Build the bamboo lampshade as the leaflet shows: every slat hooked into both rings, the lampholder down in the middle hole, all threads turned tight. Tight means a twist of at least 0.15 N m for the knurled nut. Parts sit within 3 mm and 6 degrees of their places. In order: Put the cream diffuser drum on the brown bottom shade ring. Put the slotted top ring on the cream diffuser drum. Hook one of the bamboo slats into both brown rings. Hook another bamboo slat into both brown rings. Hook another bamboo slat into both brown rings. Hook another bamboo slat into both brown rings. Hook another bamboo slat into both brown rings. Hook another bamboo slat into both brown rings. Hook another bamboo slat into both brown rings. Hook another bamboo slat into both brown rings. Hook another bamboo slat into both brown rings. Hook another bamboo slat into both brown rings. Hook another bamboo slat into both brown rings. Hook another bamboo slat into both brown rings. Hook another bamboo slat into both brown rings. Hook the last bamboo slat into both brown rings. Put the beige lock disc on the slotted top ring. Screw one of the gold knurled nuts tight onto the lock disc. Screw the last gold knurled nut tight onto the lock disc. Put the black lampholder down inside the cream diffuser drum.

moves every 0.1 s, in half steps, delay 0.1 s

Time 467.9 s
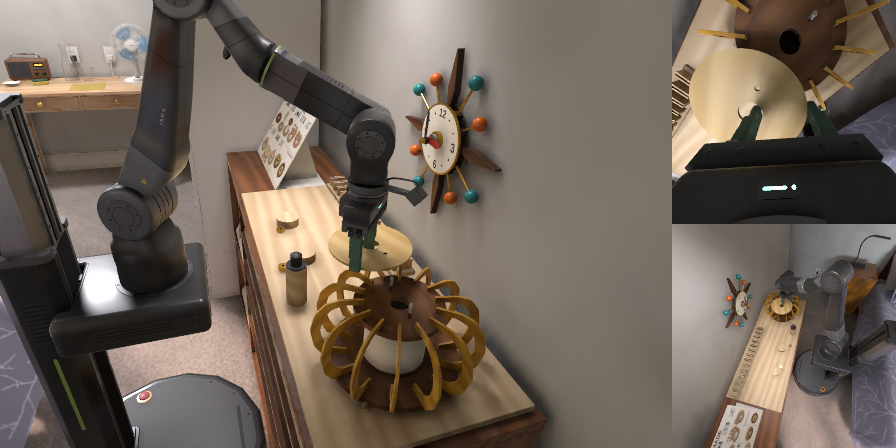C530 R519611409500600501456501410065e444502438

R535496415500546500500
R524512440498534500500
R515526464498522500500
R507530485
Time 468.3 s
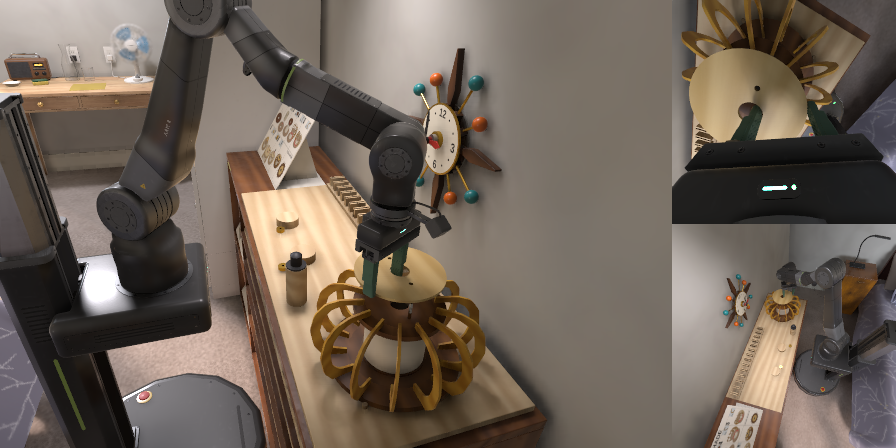C530 R526612393500600501430500428065e453507430

R501526496500504500500
hold
R498502502500500498500
hold
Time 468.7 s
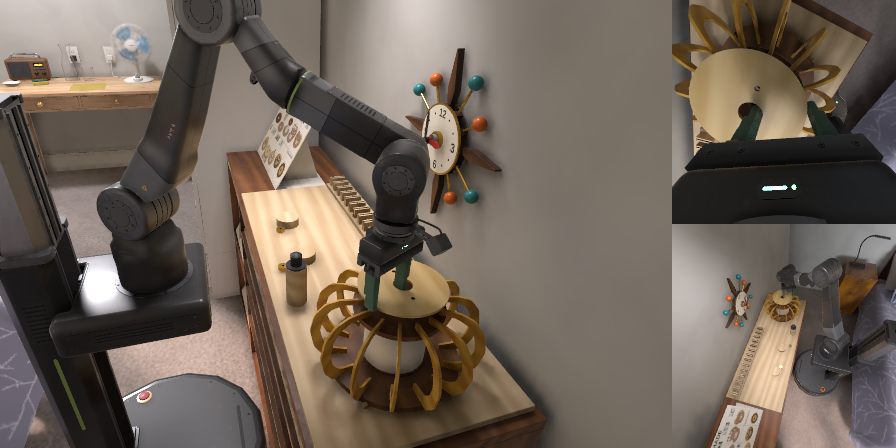C530 R527617391500600501428500431065e457510428

hold
R498498502
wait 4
R497496504
hold
hold
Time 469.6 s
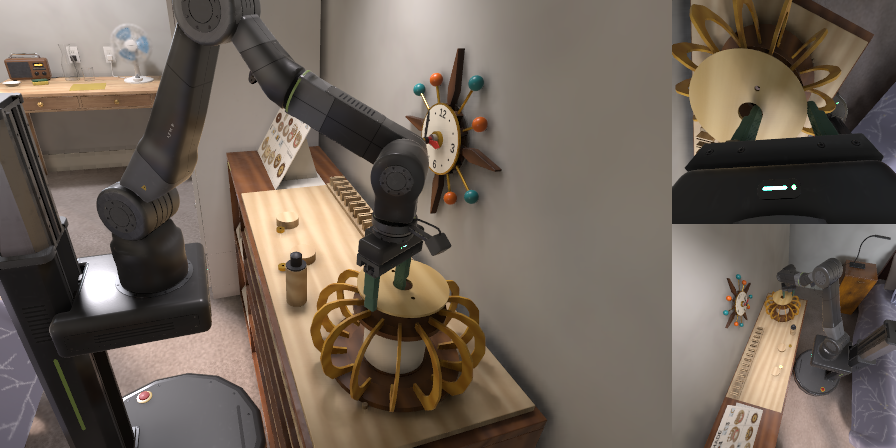C530 R527617392500600501428501430065e457509428

hold
R496500501
R496502501
R498504502
R498508502
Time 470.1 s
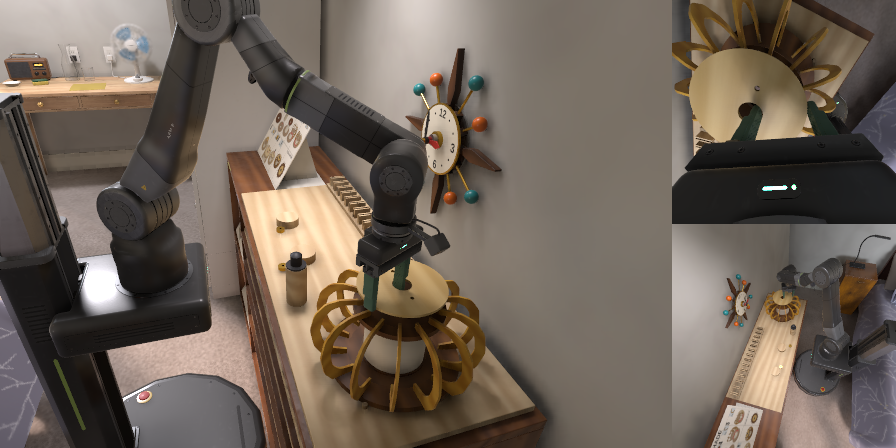C530 R526617392500600501428501430065e457509428

R498508502
R498508502
R496508501
R496508501
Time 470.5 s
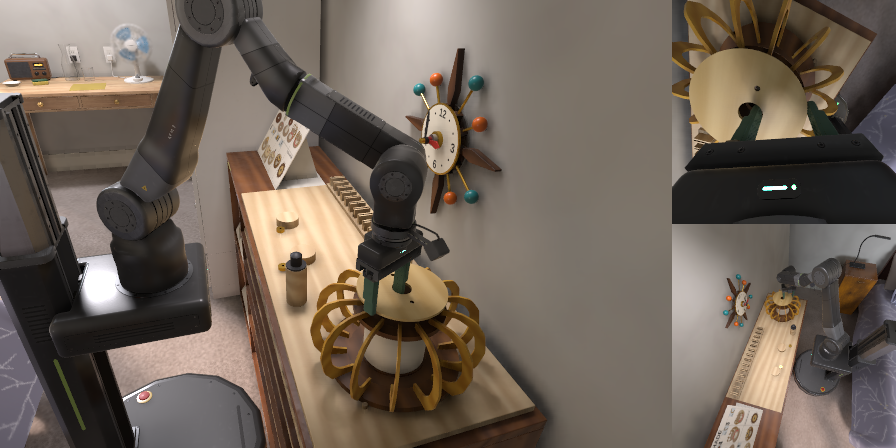C530 R527620392500600501428501430065e458510428

R498508502
R498508502
R498508502
R498508502
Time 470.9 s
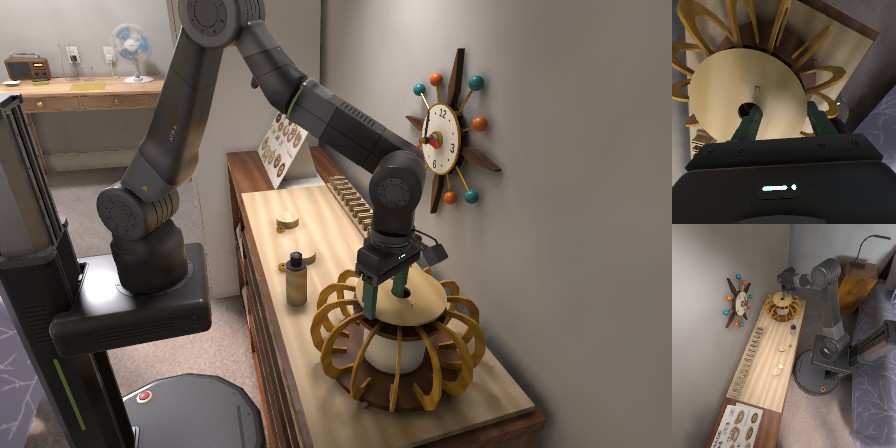C530 R526622392500600501428501430065e459511428

R498508502
R498508502500500500500
R498506502
R498504502
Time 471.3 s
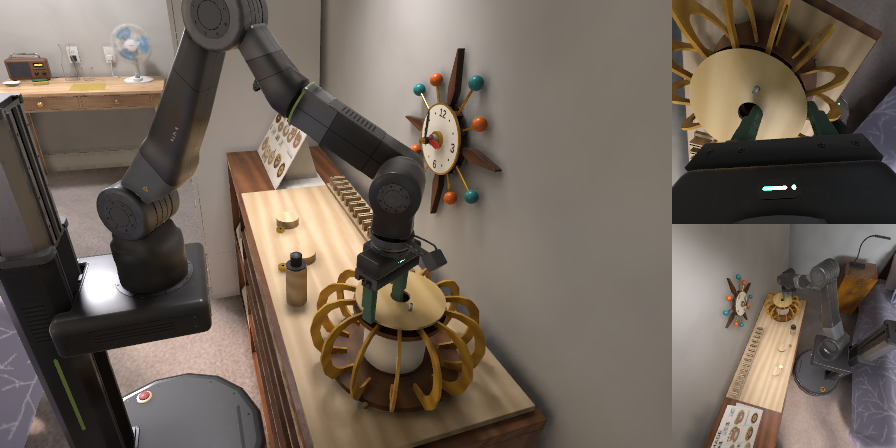C530 R526624392500600501428501430065e460511427

R498504502
hold
R498498502
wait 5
R498498502500500500511
hold
hold
hold
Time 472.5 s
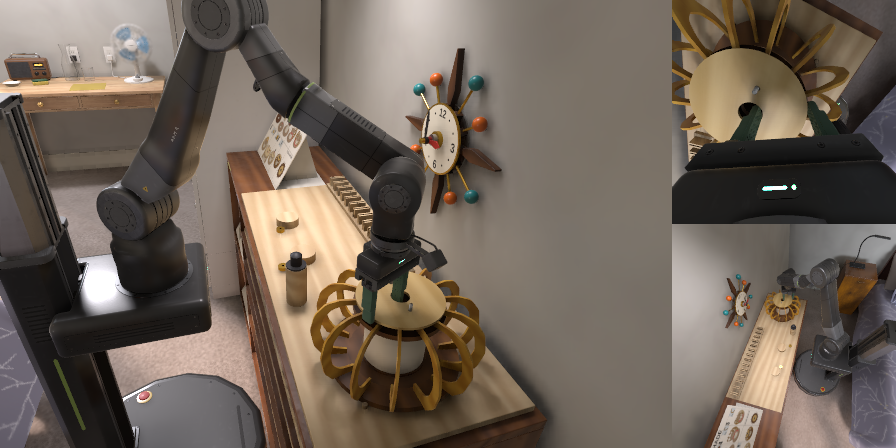C530 R526624392500600501428500430076e460511427

hold
R498486502
R498468502500500500464
R494456507500498500500
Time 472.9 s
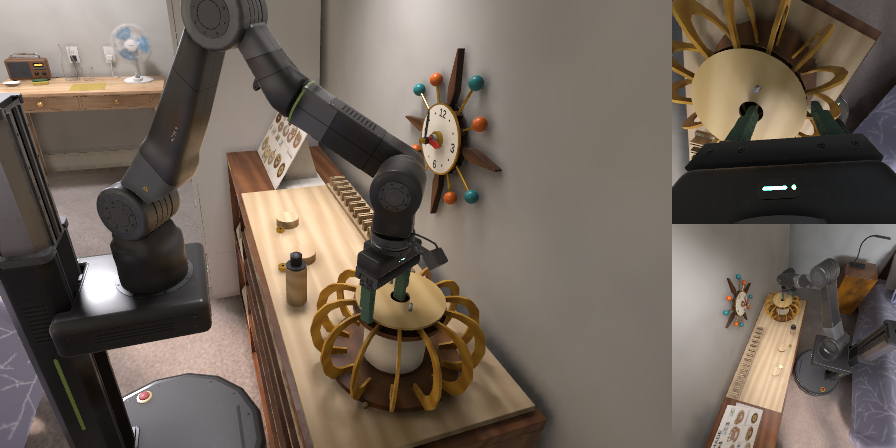C530 R527622392500600501428500430076e460511427

R488458518500492500500
R477474542500482500500
R465494571500468500500
R454508595500456500500
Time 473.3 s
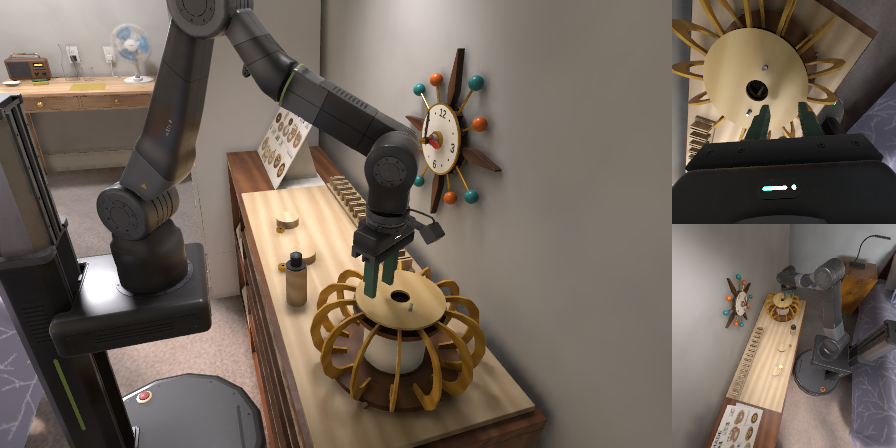C530 R523616398500600501435501424040e454507430

R445514609500450500500
R442516615500448500500
R442518615500448500500
R442520615502448500500
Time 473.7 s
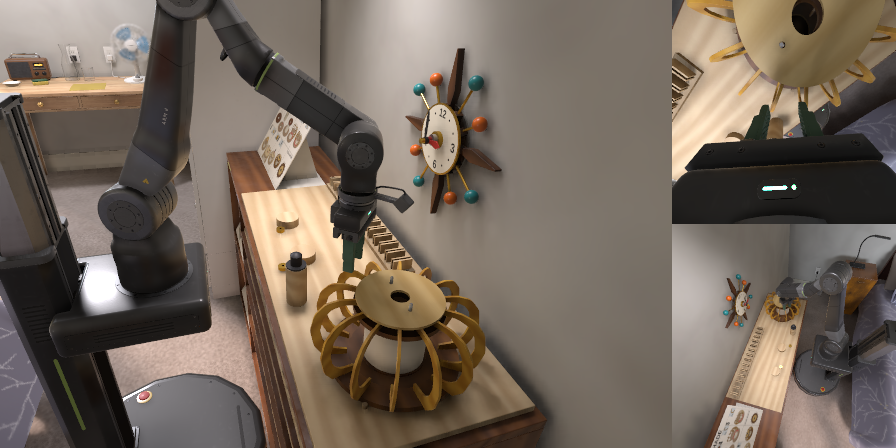C530 R512619421500600500468500405040e444502440

R442520615502446500500
R444522615500446500500
R444524615500448500500
R444524615502448500500
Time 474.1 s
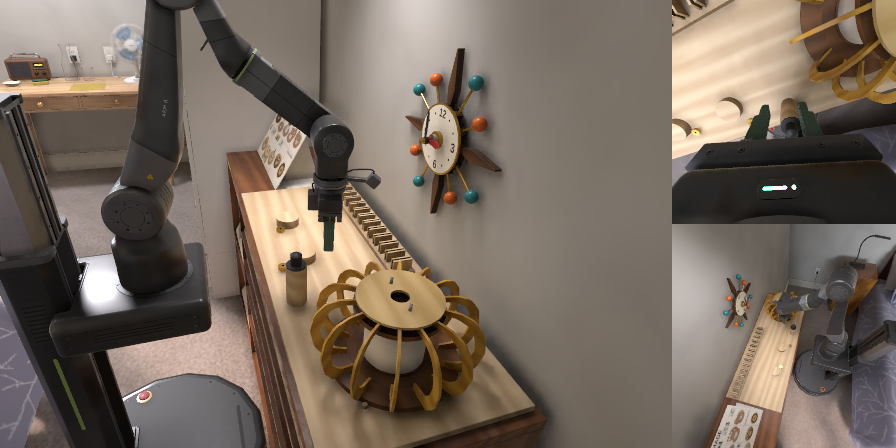C530 R498625449500600499513499401040e435499451

R444524615502448500500
R444526615502448500500
R444526613502448500500
R444528613502448500500
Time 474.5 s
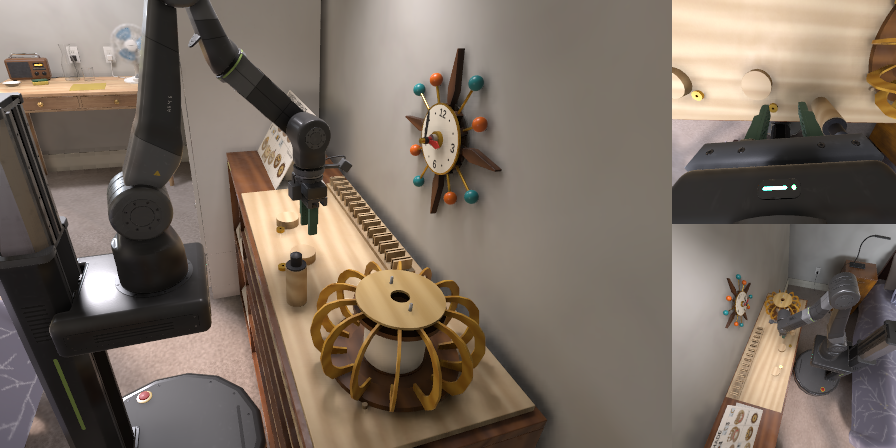C530 R488630471500600499546499411040e432499458

R446530614502448500500
R446530614502448500500
R446530614502448500500
R448530608502450500500
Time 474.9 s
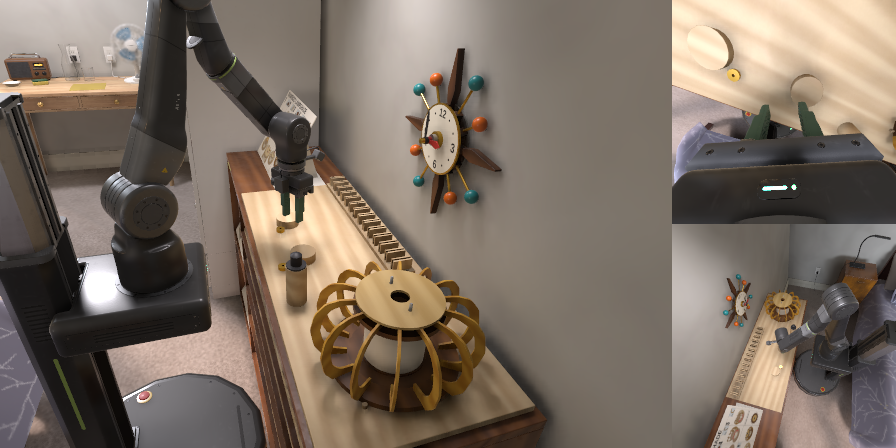C530 R476636495501600499576499435040e430500469

R454530599502454502500
R464534578502464502500
R478542551502478500500
R489542526502488500500
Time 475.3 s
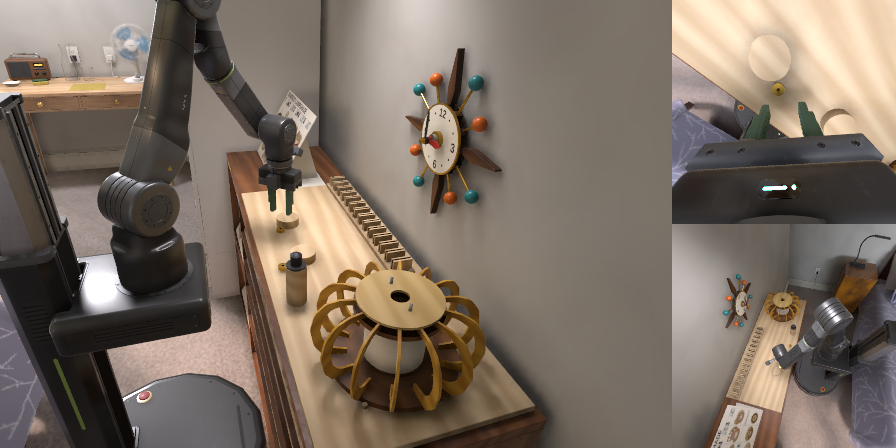C530 R467643514500600499592500462040e429505483

R496534509
R500522502
hold
hold
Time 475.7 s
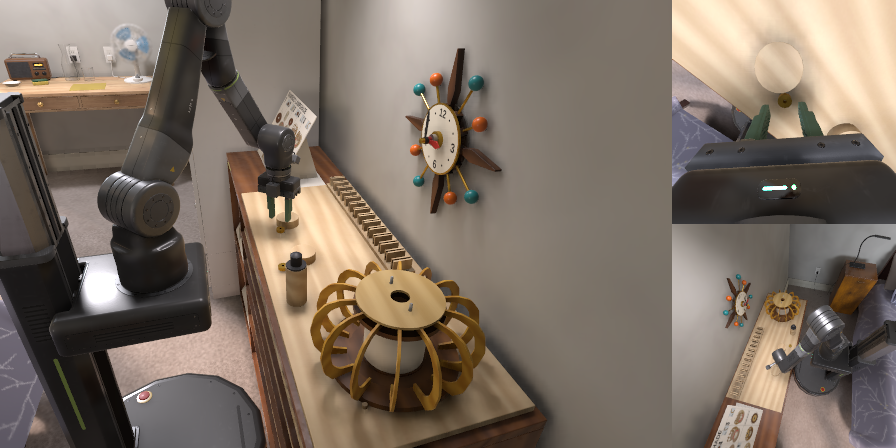C530 R466650517500600500594500465040e432509491

R498498498
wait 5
R501500496
hold
R501500496
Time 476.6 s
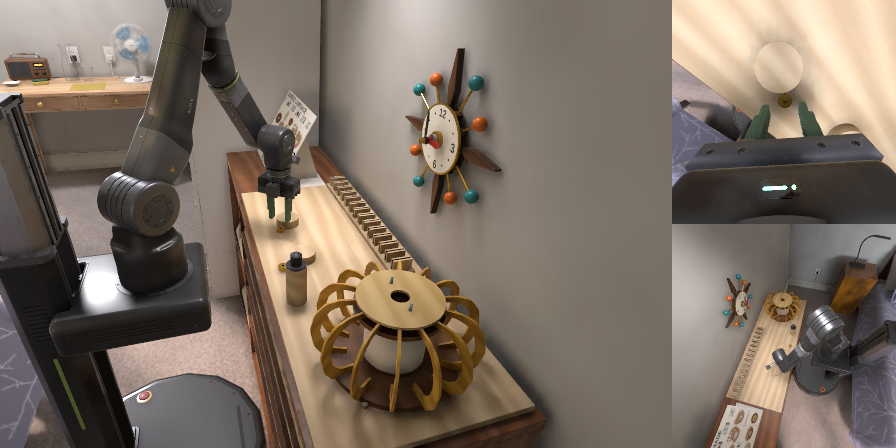C530 R466650517500600500594500465040e432509491

hold
hold
hold
R498510498
R498524498
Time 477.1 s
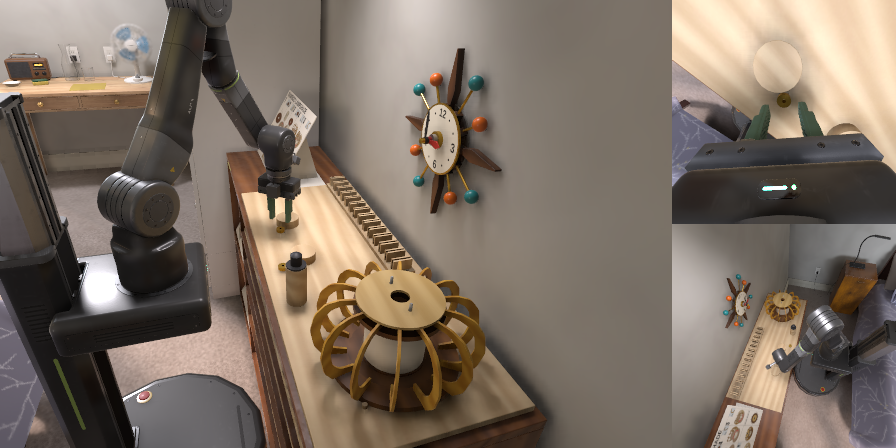C530 R466650516500600500594500465040e432510492

R500534498
R501538496
R501532496
R498520498
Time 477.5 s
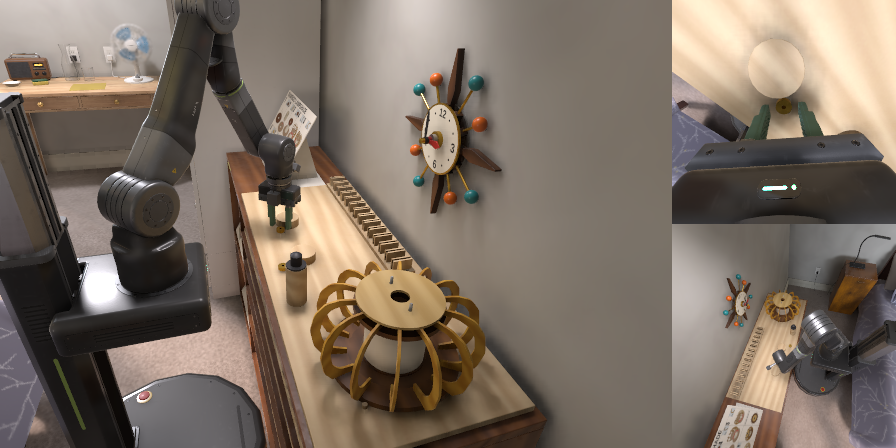C530 R466657516500600500594500465040e435513496

R498508498
R498502498
hold
R500498498500500500460
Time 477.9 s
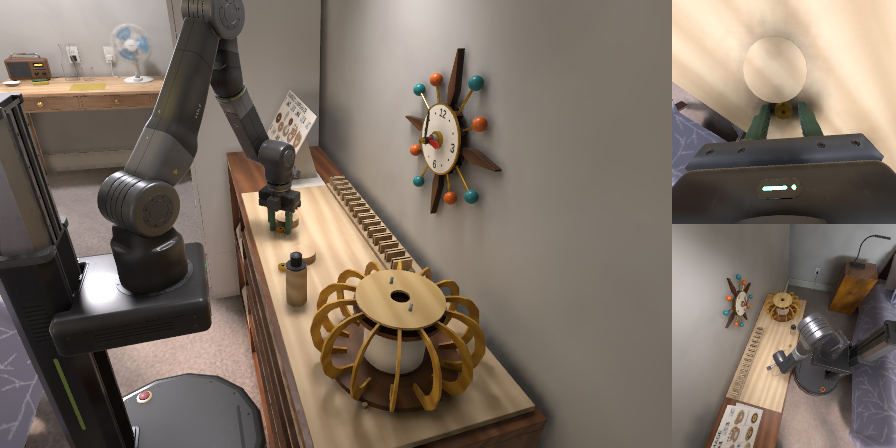C530 R466660516500600500594500465040e437515499

R500498498
hold
hold
hold
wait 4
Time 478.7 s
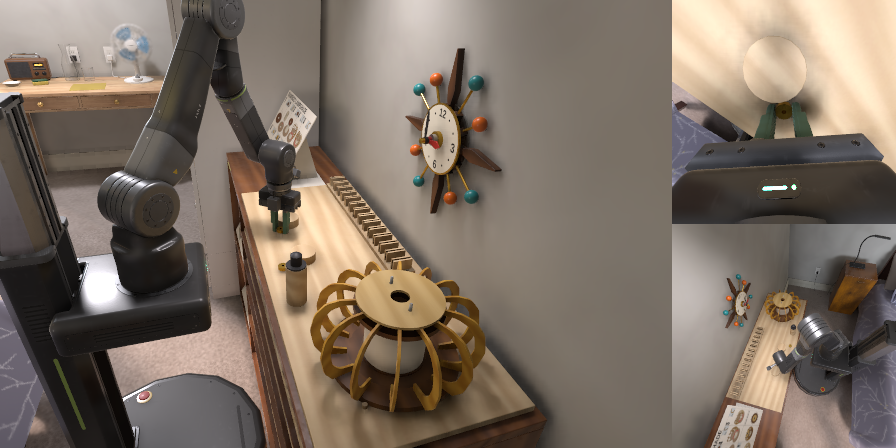C530 R466660516500600500594500465023e437515498

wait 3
R498480498
R501462496
R508452479500494500500
R520450461500488500500
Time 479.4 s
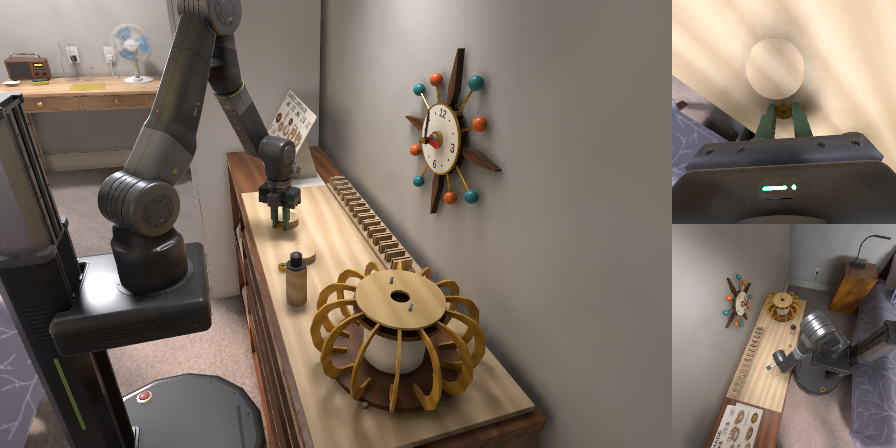C530 R467655515500600500594500465022e434511493

R535450436500480500500
R548452414500474500500
R557452401500470500500
R559452398500468498500
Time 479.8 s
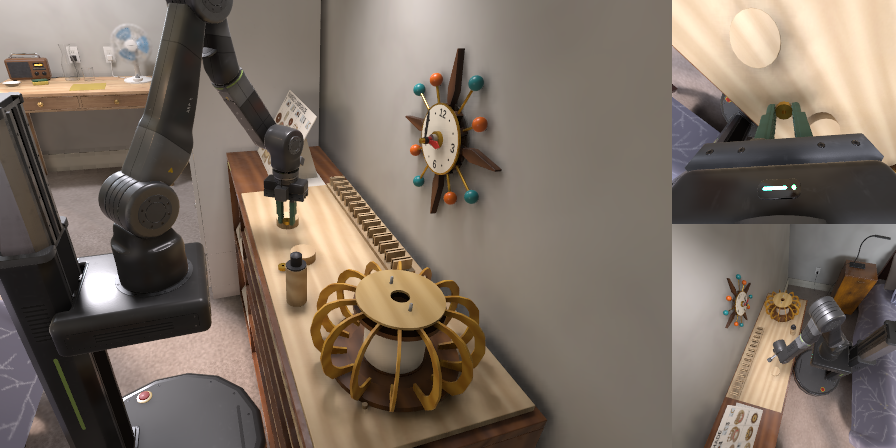C530 R473645503499600500598501478022e435506481

R557452397498466498500
R557454397498466500500
R559456398498468500500
R560458396498468498500
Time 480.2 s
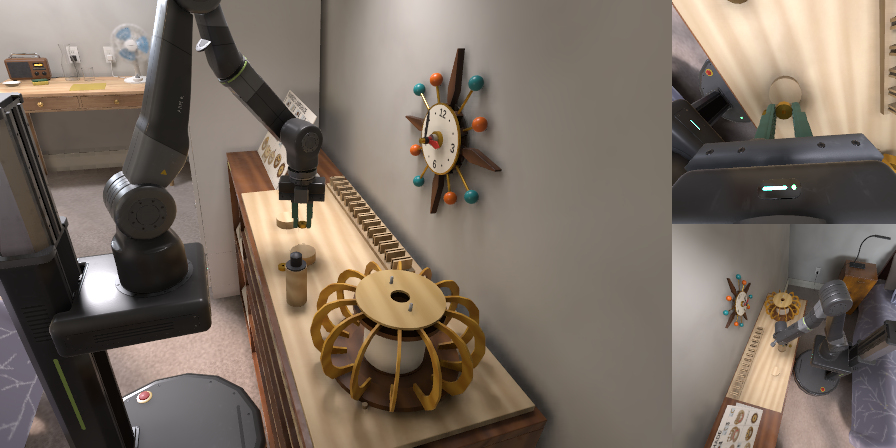C530 R486635481500600501600500503022e435501465

R560460396498466498500
R558462395498466500500
R560464396498466500500
R560464394498466500500
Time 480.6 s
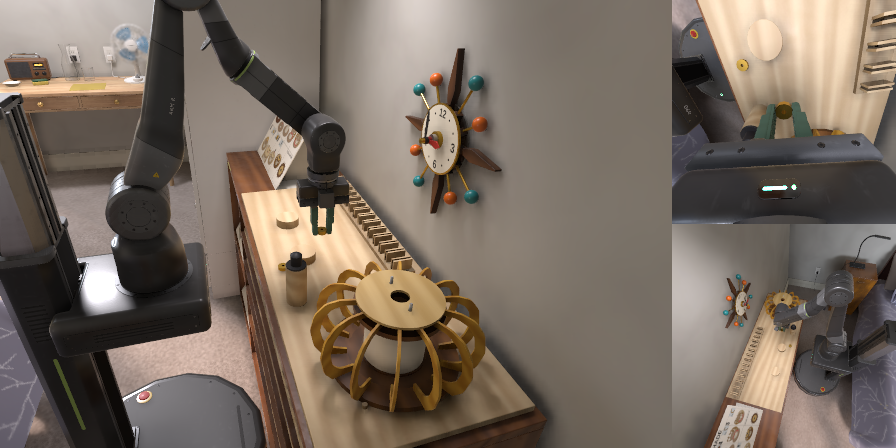C530 R499627459500600501596500527022e436500455

R560466394498466500500
R560468394498466500500
R560468394498466500500
R560470394498466500500
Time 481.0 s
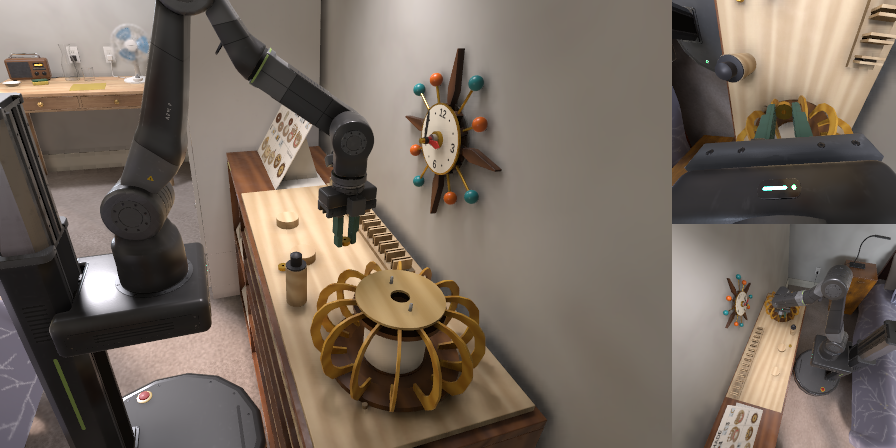C530 R512619436500600501586500551022e442501447

R560472394498466498500
R560474394500466498500
R558476395500466500500
R555478399498468500500
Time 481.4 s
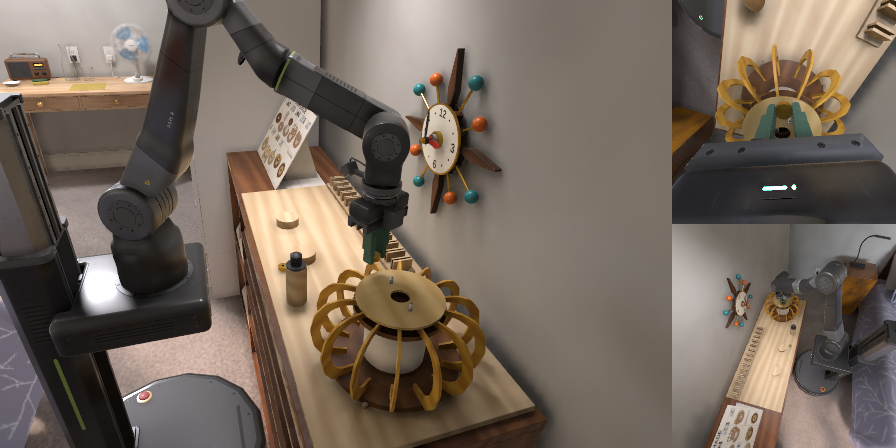C530 R527612410500600501568499573022e454507435

R548482412498472500500
R539490430498476498500
R526510454498484498500
R511528474500492500500
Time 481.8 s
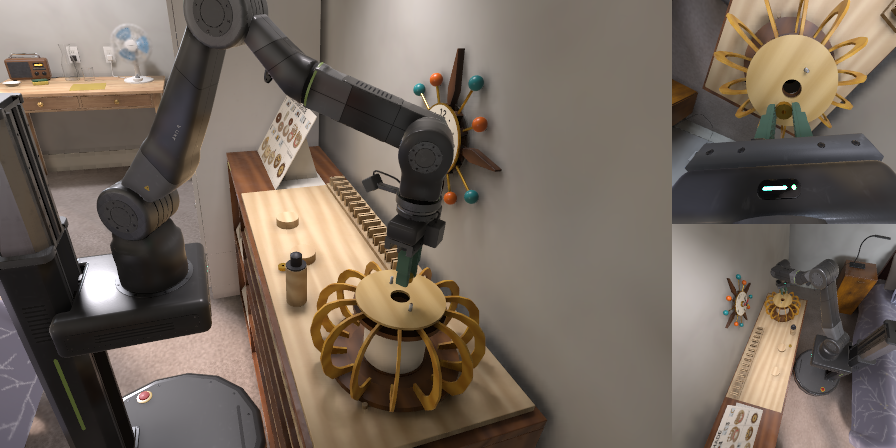C530 R536610394500600500553500585022e460511429

R504532491500496500500
R500524500
R497512504
hold
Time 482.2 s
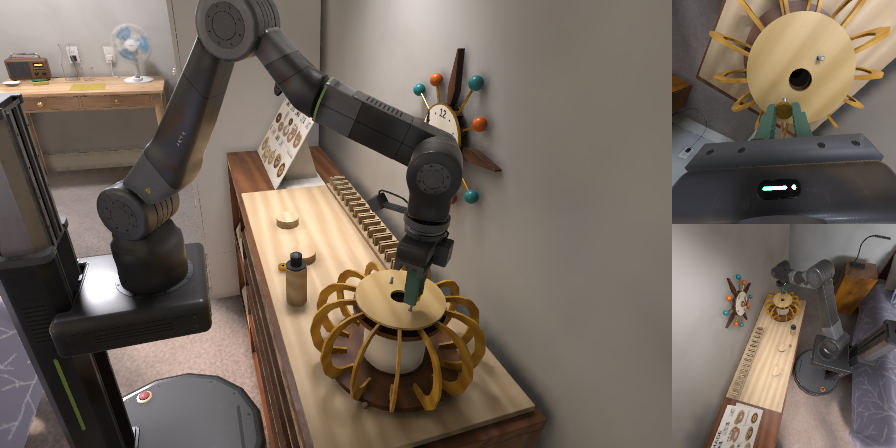C530 R538616390500600500550500587022e465515427

hold
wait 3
R495498503
hold
hold
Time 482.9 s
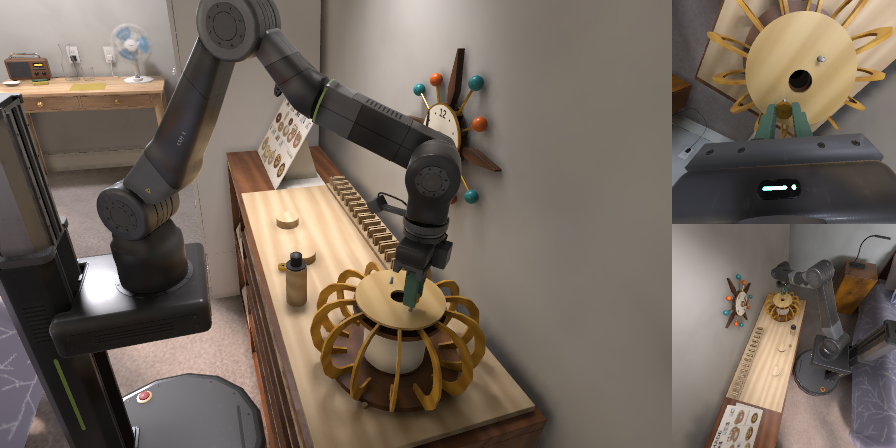C530 R538617390500600500550500587022e465515427

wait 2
R498502502
R498506502
R498508502
R498508502
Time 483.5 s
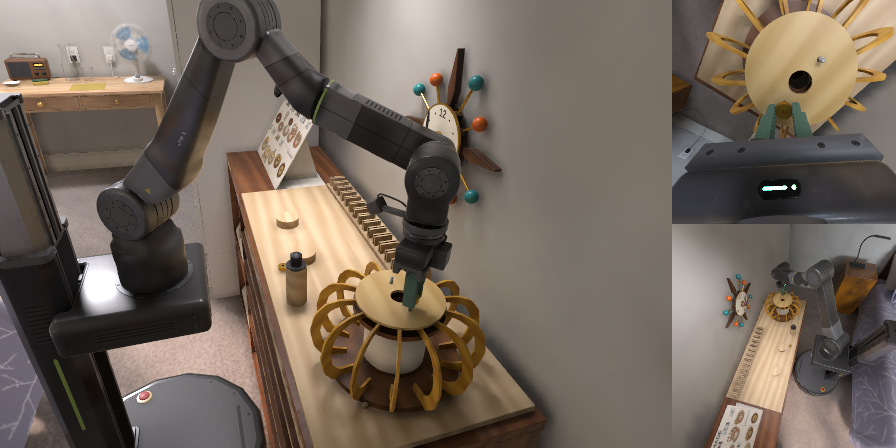C530 R538618391500600500550500587022e465515427

R498508502
R498508502
R498508502
R496506501
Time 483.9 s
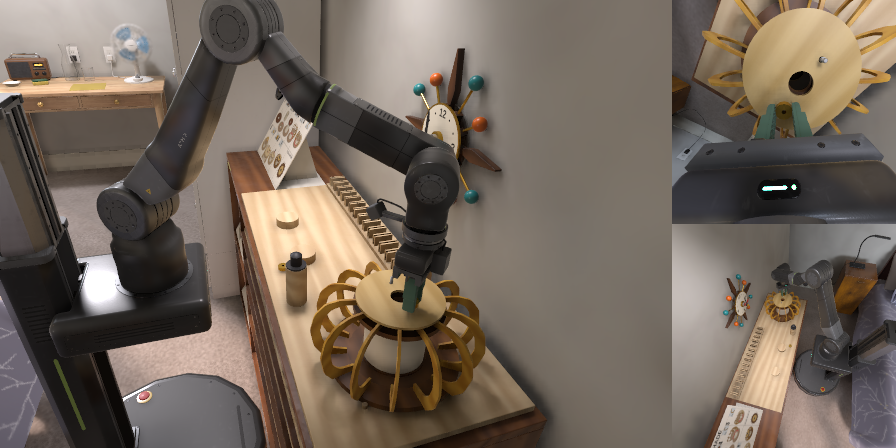C530 R538620391500600500550500587022e466516427

R496506501
R496504501
R498498502
hold
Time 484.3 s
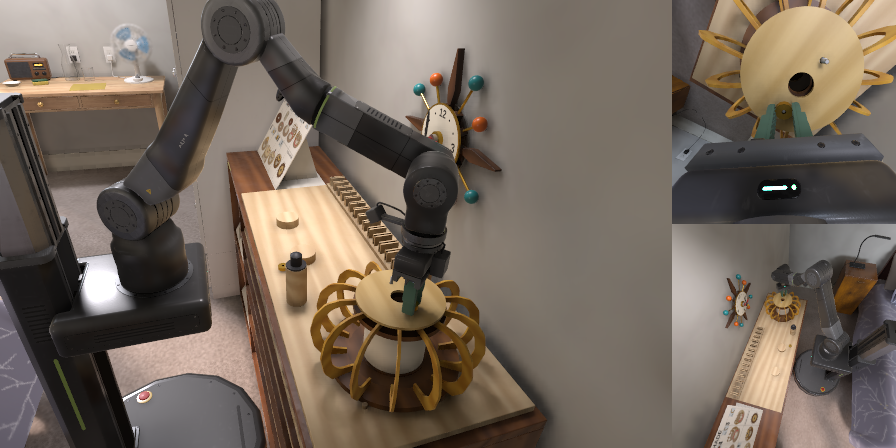C530 R538621391500600500550500587022e466516427

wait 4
R496498501500546500500
R496498501500592500500
R496498501500610500500
R496498501500610500500
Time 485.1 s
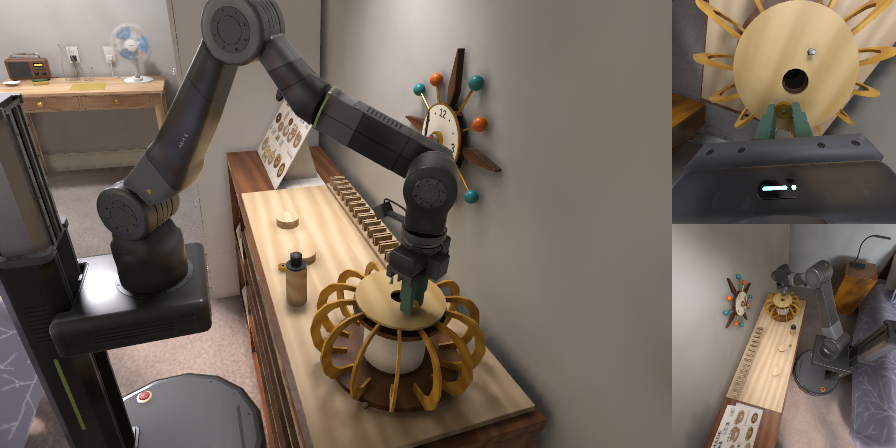C530 R538621391500600500576500565022e466516427

R496498501500610502500
R496498501500612502500
R496498501500612500500
R496498501500610500500
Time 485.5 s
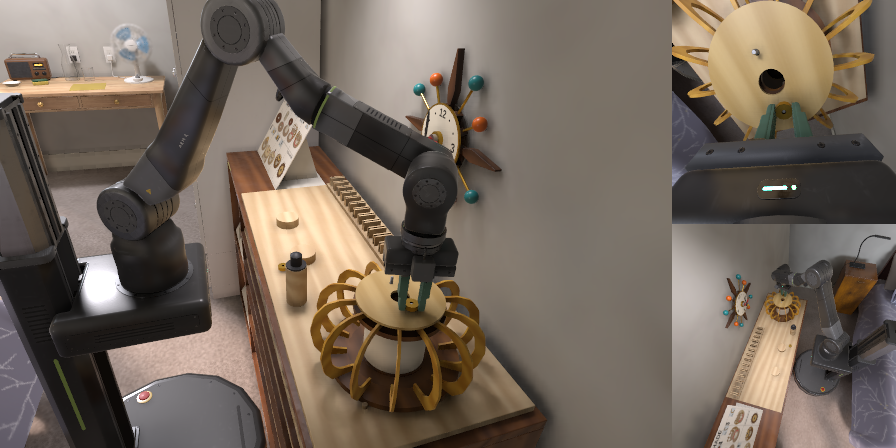C530 R538621391500600500599500488022e466516427

R496498501500610502500
R496498501500610502500
R496498501500610500500
R496498501500610500500
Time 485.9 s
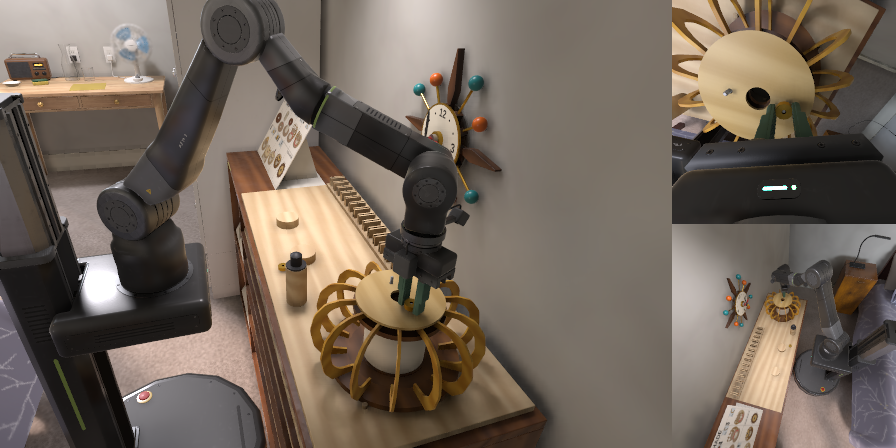C530 R538621391500600500558500419022e466516427

R498498502500612500500
R498498502500612500500
R498498502500610500500
R498498502500610500500
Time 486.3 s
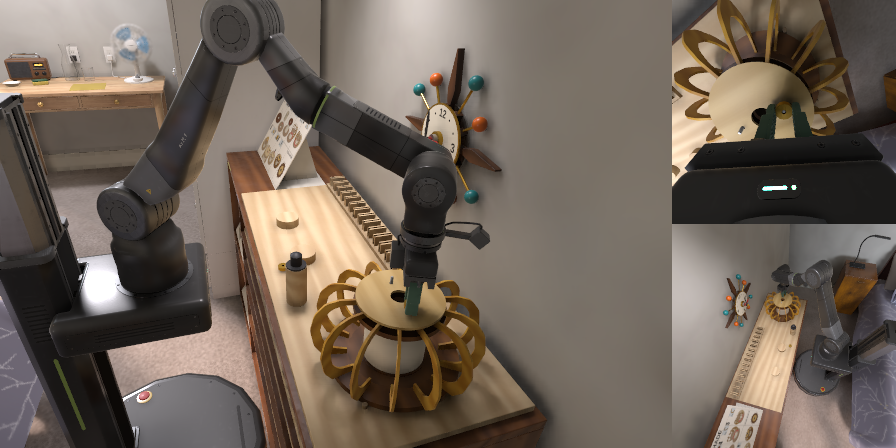C530 R538621391500600500479500402022e466516427

R498498502500610500500
R498498502500610500500
R498498502500610500500
R496498501500612500500
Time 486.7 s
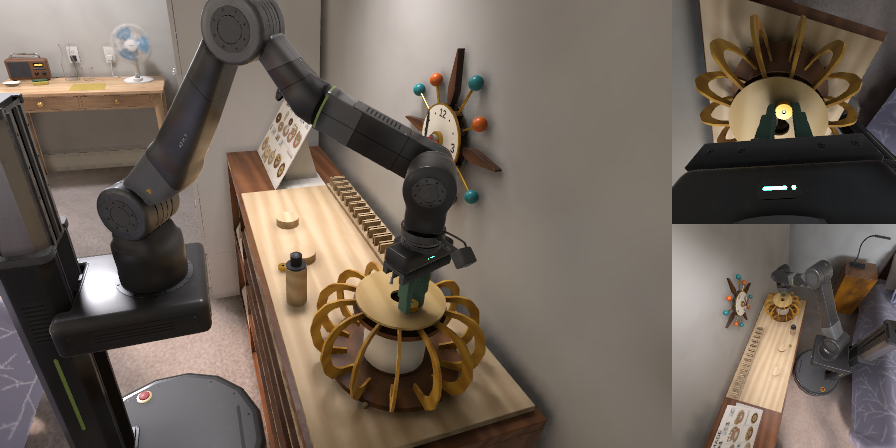C530 R538621391500600500414500450022e466516427

R496498501500612500500
R496498499500610500500
R496498499500610500500
R496498501500610500500
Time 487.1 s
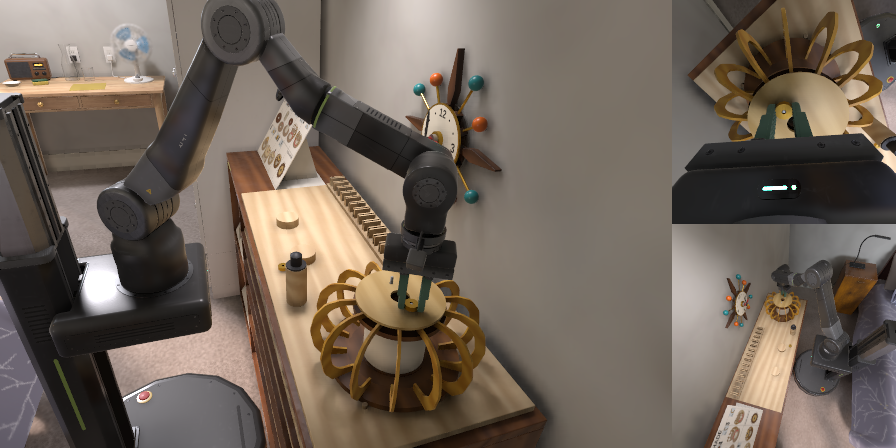C530 R538621391500600500405500530022e466516427

R496498501500610500500
R496498501500612500500
R496498501500612500500
R496498501500602500500
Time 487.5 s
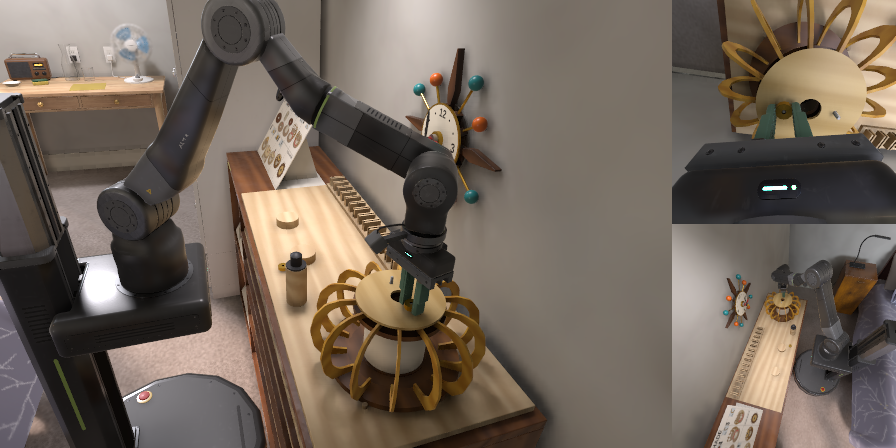C530 R538621391500600500458500591022e466516427

R496498501500564500500
R496498501500524500500
hold
hold
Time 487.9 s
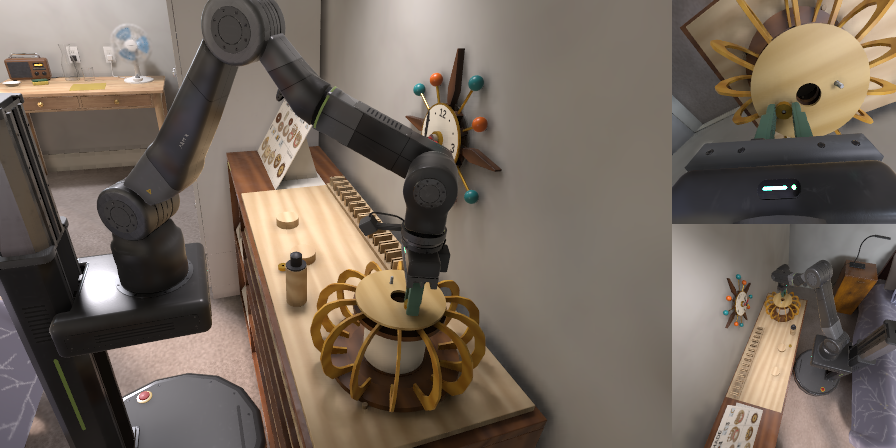C530 R538621391500600500507500600022e466516427

R496498501500498500510
hold
hold
hold
R498498502500492500500
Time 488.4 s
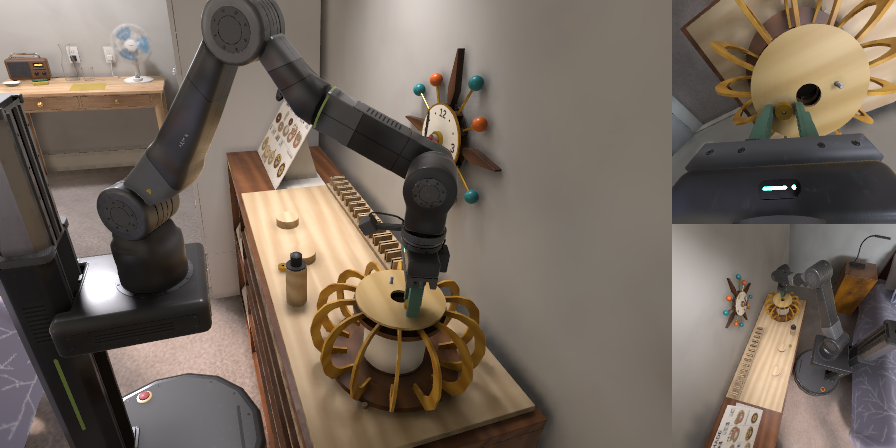C530 R538621391500600500506500600032e466516427

R498500502500456500500
R498500502500418500500
R498498502500400500500
R498496502500396500500
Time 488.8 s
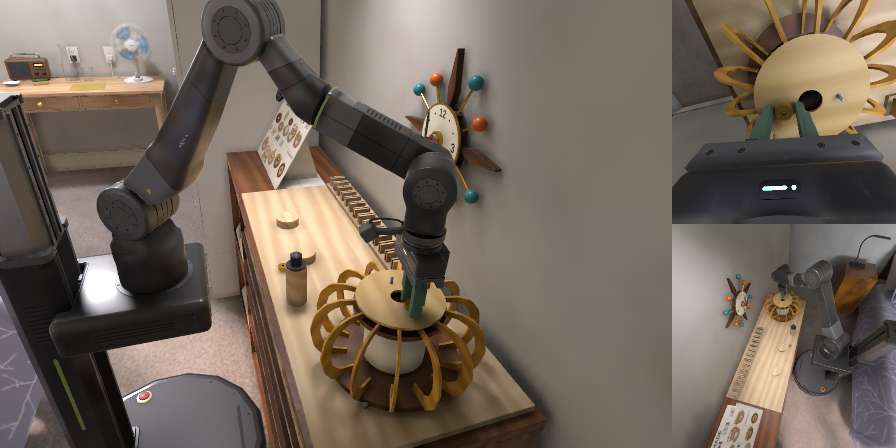C530 R538622391500600500475500597032e467516427

R498498502500396500500
R498498502500396498500
R496498501500396498500
R496498501500396500500
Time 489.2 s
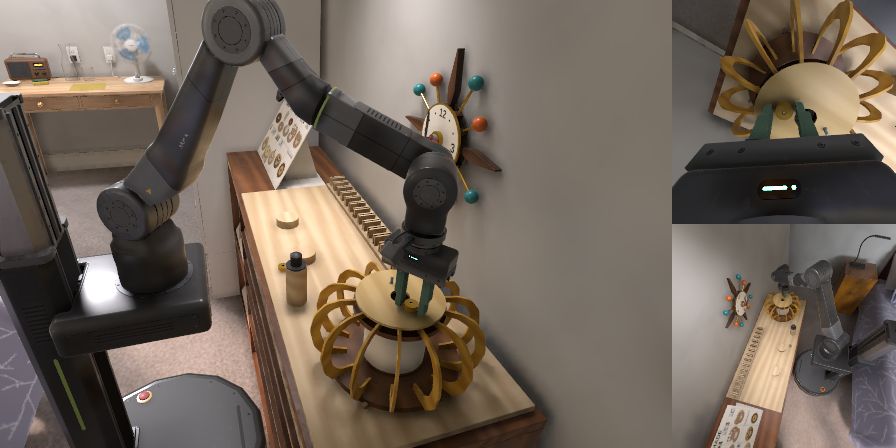C530 R538622391500600500414500551032e467516427

R498498502500396500500
R498498502500394500500
R498496502500394500500
R498498502500396500500
